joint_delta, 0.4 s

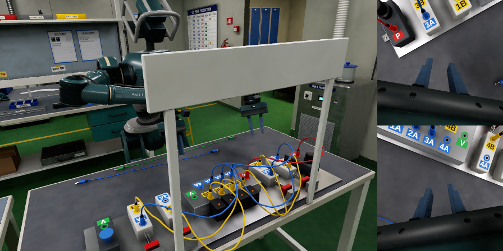R joints 94 30 -103 118 61 -79 60, 447 -74 121, 43 -1 -90, 50 -83 24, 30. L joints 94 74 -104 122 69 -62 12, 450 299 120, 40 -7 -91, -62 -75 -21, 30. Torso joints 382. Base. Camera 1161 -384 530, -83 42 -36, 46 89 -4

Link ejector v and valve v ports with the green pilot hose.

R538509447570646407325500 L567433407596505301463500 T498 B500500500
